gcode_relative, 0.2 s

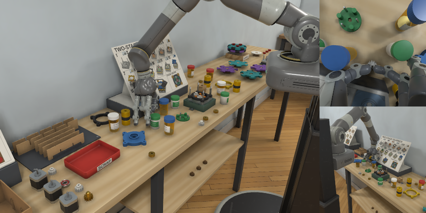R 633 90 33, -20 2 -98, 11 99 0, 5, tips 0 -17 158, 30 96 176, 0 12 160, -30 97 176. Base. Camera 221 1211 647, 28 -85 -44, -95 -32 1

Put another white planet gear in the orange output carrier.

G91 G1 X-1.8 Y-1.3 Z27.0 A0.0 B0.0 C0.0 S0.0
M100 (index) 0.0 -0.9 0.6
M100 (ring) 0.0 -2.4 -0.3
